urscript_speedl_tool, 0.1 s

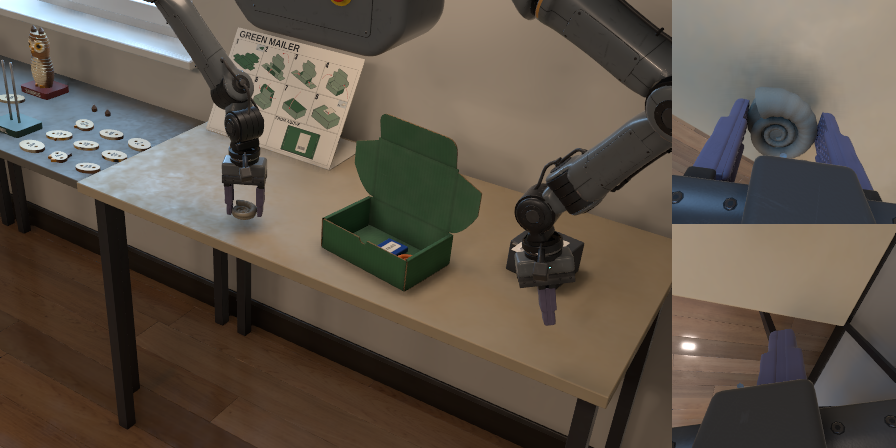R 422 867 1213, 21 97 -14, 97 -22 -5, 0. L -163 929 1671, 0 100 0, 100 0 -6, 58. Base. Camera 973, 2 50 87, 100 -5 0

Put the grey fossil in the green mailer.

speedl(in_tool([0.000, 0.000, 0.000, 0.00, 0.00, 0.00]), a=5) # right
rq_move(255) # right
speedl(in_tool([-0.002, 0.103, -0.162, -0.01, 0.05, 1.09]), a=5) # left
rq_move(123) # left
set_base([0.000, 0.000, 0.00])
